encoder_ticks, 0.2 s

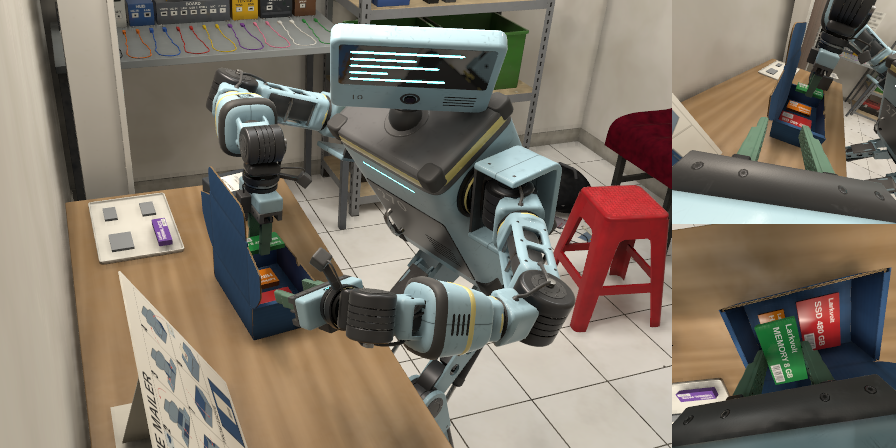R joints 145 12 -94 87 -72 92 -94, 506 -4 114, 4 -1 -100, 19 98 0, 47. L joints 120 55 -73 75 149 -78 110, 589 241 172, -1 -94 -35, -100 0 0, 44. Torso joints 301. Base. Camera 1182 1097 917, -53 -68 -51, -80 60 3
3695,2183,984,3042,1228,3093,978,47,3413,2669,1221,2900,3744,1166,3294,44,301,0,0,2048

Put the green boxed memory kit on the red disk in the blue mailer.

3664,2074,977,2913,1203,3081,959,39,3413,2669,1221,2901,3744,1166,3295,44,301,0,0,2048
